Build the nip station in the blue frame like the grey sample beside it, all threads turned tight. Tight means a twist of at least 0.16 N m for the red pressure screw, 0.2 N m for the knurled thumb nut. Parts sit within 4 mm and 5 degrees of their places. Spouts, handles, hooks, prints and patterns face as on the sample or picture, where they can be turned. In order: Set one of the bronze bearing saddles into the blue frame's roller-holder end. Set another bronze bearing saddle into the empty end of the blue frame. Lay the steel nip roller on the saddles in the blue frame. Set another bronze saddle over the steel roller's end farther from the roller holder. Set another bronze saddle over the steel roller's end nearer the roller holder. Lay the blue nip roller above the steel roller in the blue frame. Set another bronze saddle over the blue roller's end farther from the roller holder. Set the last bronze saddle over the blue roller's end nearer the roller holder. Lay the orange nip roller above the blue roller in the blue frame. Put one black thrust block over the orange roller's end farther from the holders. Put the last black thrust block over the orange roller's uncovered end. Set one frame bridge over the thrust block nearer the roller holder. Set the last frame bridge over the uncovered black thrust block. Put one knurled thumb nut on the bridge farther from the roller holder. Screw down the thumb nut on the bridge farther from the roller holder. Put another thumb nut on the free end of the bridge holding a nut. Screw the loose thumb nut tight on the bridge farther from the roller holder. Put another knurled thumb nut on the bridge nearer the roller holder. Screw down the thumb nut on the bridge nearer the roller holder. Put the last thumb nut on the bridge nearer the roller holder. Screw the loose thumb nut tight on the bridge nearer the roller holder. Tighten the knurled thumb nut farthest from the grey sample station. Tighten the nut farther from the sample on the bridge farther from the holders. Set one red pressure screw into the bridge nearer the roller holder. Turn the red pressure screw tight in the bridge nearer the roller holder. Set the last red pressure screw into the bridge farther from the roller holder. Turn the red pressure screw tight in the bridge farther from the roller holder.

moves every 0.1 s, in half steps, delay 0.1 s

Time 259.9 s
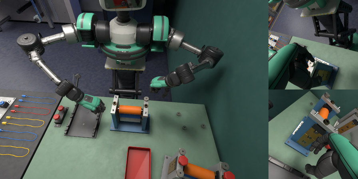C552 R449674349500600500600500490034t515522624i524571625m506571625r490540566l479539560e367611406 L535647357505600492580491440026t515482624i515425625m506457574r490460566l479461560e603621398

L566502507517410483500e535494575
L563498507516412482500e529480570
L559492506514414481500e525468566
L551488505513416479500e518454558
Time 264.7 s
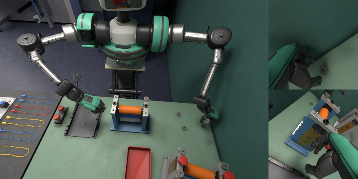C552 R449674349500600500600500490034t515522624i524571625m506571625r490540566l479539560e367611406 L614702343500600500400500509026t515482624i515425625m506457574r490460566l479461560e609600409

hold
hold
L497508497
L497520495
L497532495
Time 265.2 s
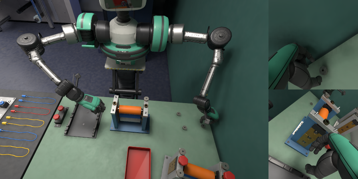C552 R448674349500600500600500490034t515522624i524571625m506571625r490540566l479539560e367611406 L614703343500600500400500509026t515482624i515425625m506457574r490460566l479461560e608601408

L497538495t500497500i500502500
L497534497
L498526499t500492499i500507499m500500498r500500498l500500498
L500514500t499500500i499500500m500499500r500501500l501500500
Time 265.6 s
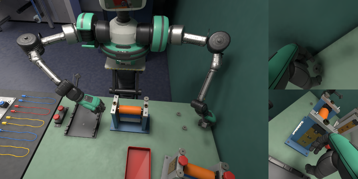C552 R448674349500600500600500490034t515522624i524571625m506571625r490540566l479539560e367611406 L613711342500600500400500509024t515480624i515426625m506457574r490460566l479461560e605602401

Lt500496500i500504500m500500499r500500499l500500499
Lt500502501i500499501m500500501r500500501l500500501
Lt500499500i500502500
Lt500495500i500506500
Lt500492500i500509500
